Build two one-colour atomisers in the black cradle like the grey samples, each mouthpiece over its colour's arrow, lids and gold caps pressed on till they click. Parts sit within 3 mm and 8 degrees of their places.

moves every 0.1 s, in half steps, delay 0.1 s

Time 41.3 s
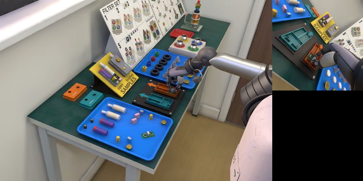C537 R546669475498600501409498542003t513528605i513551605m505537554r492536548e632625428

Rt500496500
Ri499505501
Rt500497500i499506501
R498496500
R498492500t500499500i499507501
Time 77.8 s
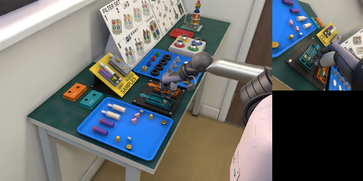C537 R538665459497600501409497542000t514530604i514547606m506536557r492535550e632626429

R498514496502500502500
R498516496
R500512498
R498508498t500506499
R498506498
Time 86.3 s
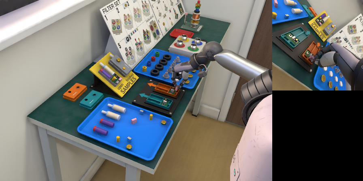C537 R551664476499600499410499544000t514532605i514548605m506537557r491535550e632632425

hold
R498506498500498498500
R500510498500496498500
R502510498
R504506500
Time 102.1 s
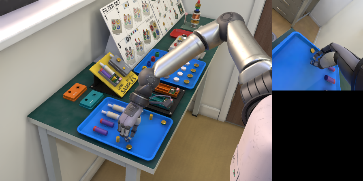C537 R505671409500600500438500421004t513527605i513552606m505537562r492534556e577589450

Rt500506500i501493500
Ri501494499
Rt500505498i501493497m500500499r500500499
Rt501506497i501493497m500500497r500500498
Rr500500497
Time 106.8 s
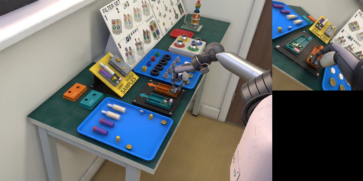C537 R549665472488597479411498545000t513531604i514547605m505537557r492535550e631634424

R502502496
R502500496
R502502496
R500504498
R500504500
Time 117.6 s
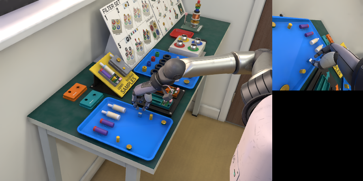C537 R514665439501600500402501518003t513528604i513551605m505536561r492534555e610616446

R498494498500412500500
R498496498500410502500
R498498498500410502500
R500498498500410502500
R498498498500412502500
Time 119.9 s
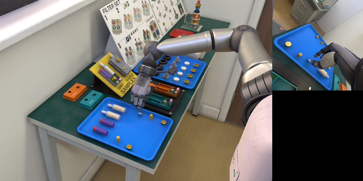C537 R514664439500600500456500410005t513526605i513552606m505536562r492534555e591599452

R500542500
R500534500
R500518498502500500500
hold
hold
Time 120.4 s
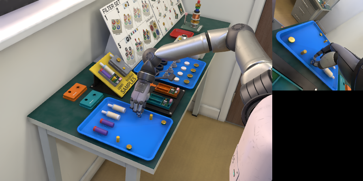C537 R514671440500600500458500409005t513526605i513552606m505536562r492534555e588598452

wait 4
R498498498
hold
hold
hold
Rt500505500i500494500
Rt500506500
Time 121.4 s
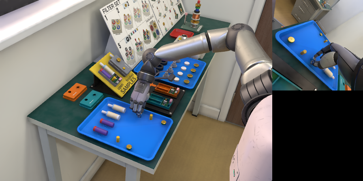C537 R514671440500600500458500409004t513527605i513551606m505536562r492534555e588598452

Rt500506500i501493500
Rt500503499i501495499
Rt500505498i501493497m500500499r500500499
Ri501493497m500500497r500500498
Rt501506498
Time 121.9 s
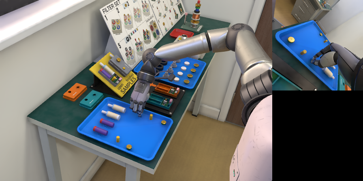C537 R514671440500600500458500409000t513530605i514546606m505536562r492534555e588598452

Rm500500497r500500498
Rm500500497r500500498
hold
hold
R500486498r500501498
R500470498
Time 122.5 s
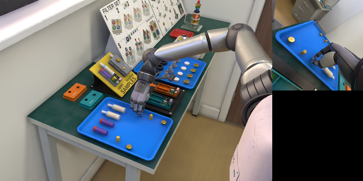C537 R514671440500600500458500409000t513530605i514546606m505537557r492534552e588598452

R506446497498508498500
R515428496498518498500
R529430493497534496500
R539446495495552493500
R551470498493570491500
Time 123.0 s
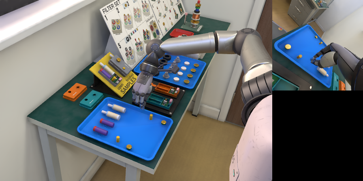C537 R516660439501600499449500414000t513530605i514546606m505537557r492535550e596603451

R556486503491582491500
R557494509489588493500
R557498515489590495500
R554502523486592496500
R551508530486592496500e573546432
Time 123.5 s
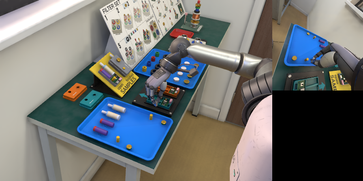C537 R528656440503599490408499462000t513530605i514546606m505537557r492535550e620626438

R548516538486590498500e563540431
R543524543488588501500e554534434
R537530545488582503500e547520443
R531532542490572503500e541498459
R520526535494554503500e531486476
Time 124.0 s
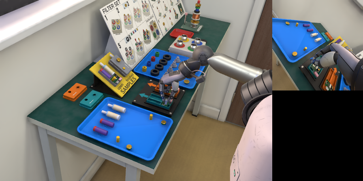C537 R538661449493598480403498526000t513530605i514546606m505537557r492535550e632632425

R513518524496536502500e522482486
R507510513498520502500e511488495
hold
hold
hold
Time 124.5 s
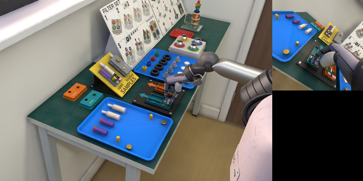C537 R540664453487597480411498546000t513530605i514546606m505537557r492535550e635629423

hold
hold
hold
R496500498
hold
Rt502506498i501495498m500500499
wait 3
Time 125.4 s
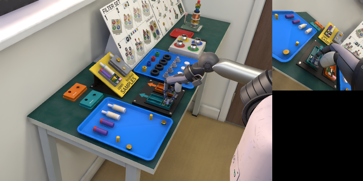C537 R540664453487597480411498546000t514530604i514547605m505537556r492535550e635629423

R500504500
R500510498
R502510498
R502506496e506488501
R502502496e508480503
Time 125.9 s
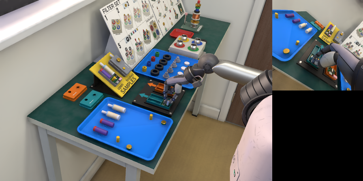C537 R540666453487597480411498546000t514530604i514547605m505537556r492535550e635630423

R502500496e505478505
R502502498
R500504498
R500504500
R500502502
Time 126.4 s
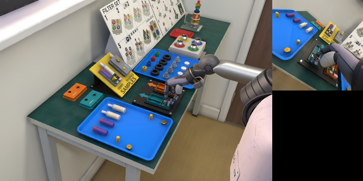C537 R541666453487597480411498546000t514530604i514547605m505537556r492535550e636626423

hold
R500500502502500498500
R496500498509500495500
R495502493517500492500
R493504491524500489500
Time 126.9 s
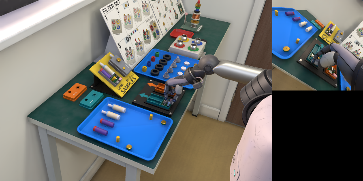C537 R541667453489598484411498546000t514530604i514547605m505537556r492535550e636626424

R495504489528500487500
R495502491526500487500
R495502491521500490500
R495500493515500494500
hold
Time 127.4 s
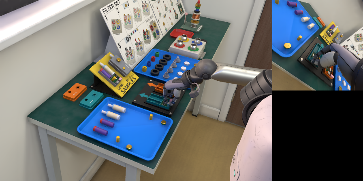C537 R540668452497600500411497546000t514530604i514547605m505537556r492535550e636625425

hold
hold
hold
Rt500503499i500497499
Rt501500500i500499500
Rt500498500i500502500
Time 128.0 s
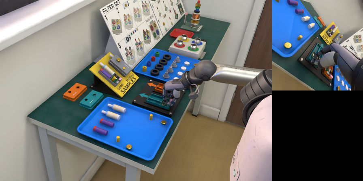C537 R540668452498600502411497546000t514530604i514547606m505537556r492535550e636624426

Rt500497500i500503500
Rt500497500i500503500
Ri500503500
Rt499499500i499503500m500500502r500499503
Ri499502500m500499503r500499504
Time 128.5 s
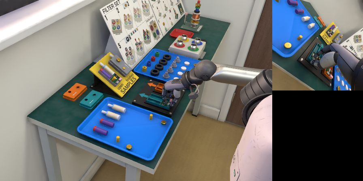C537 R540668452498600502411497546004t514527604i514551606m505537556r492535550e636624426

R500498498m500499503r500499504
R500494498m500499503
R500488498m500500502r500500502
R498482500
R498482500m500501501
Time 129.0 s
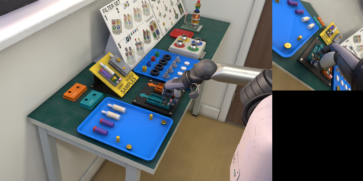C537 R540666452497600502411497546005t513527604i513552606m505535561r492534555e636624425

R498488498m500501501
Rm500501501
hold
Rm500500501
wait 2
Rt500496501i500505501m499500504
Rt499485502i501517502m499503517
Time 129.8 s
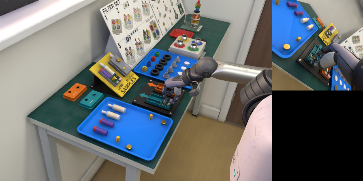C537 R540665452498600502411497546005t513526604i513553606m505536563r492534556e636624426

Rt500472501i503528501m498520535
Rt500469498i505527498m498546537
Rt500476497i505520496m501546524
Rt500487497i504510497m502535507
Rm502516500
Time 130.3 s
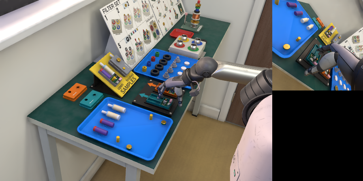C537 R540665452498600502411497546076t512492604i518583606m504579605r492534556e636624426

hold
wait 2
R496498500t500502500i501502499m500499500
R490496499500492500500t500514501i501493500m500490500
R480494498500484500500t500516501i501491499m500487500
R464488494500466500500t500515501i500492499m500488500
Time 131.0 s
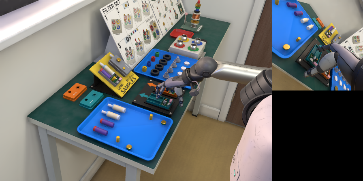C537 R540664452497600502411497545079t513493604i520584606m505587605r492534556e635624426

R449486492500448498500t500513500i500492499m500488500e460480548
R429486491500430498500t500512500i500488500m500488500e436474565
R417488490498418498500t500511500i500487500m500488500
R409490489498412498500t500505500m500491500
R407494489500410500500t500503500i500499500m500498500r500500499
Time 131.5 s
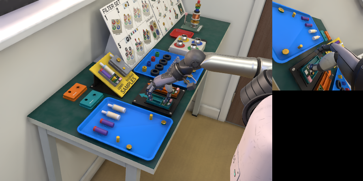C537 R529662451498600501400498507039t512515604i520566605m505567605r492534556e625619437

R407498487500410500500i500497500m500498500r500501500
R409502487500410500500i500499500r500500499
R409504489500410500500t500503499i500497499m500497499r500500498
R410506491502410500500t500501500i500499500m500499500r500499500
R417508490502418500500t500504500i500498500m500498500r500500499
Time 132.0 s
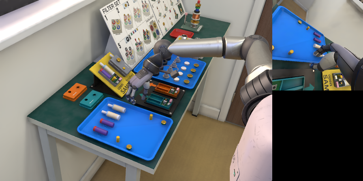C537 R509663448500600499418500443031t513518604i520561605m505562605r492534554e598604451

R425508489502428502500t500500501r500500502
R441506487500444502500t500503500r500500501
R459504489500462502500t500499500m500499500
R479502493500480500500
hold
